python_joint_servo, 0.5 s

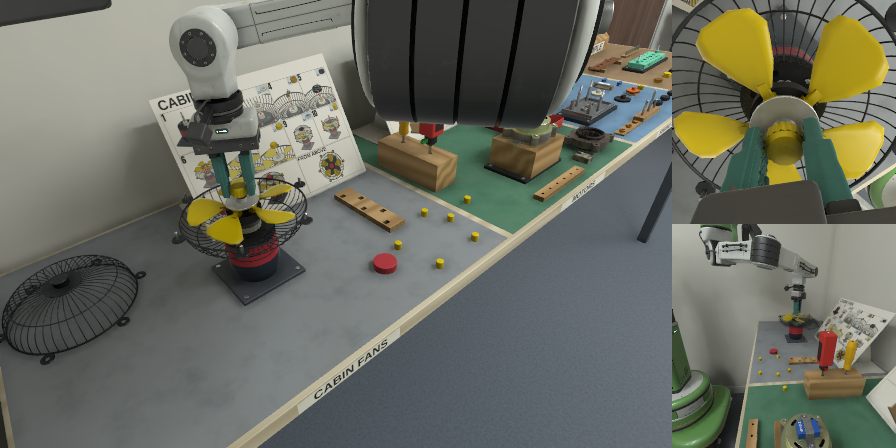R joints 56 87 -99 107 -96 83 -95, 750 -15 184, 0 0 -100, -56 -83 0, 29. Torso joints 520. Base. Camera 175 215 531, 65 -48 -59, -63 -78 -7
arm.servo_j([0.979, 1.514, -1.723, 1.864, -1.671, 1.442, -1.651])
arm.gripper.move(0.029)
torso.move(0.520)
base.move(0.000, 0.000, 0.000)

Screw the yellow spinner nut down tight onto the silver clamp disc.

arm.servo_j([0.984, 1.485, -1.695, 1.866, -1.691, 1.479, -0.530])
arm.gripper.move(0.020)
torso.move(0.519)
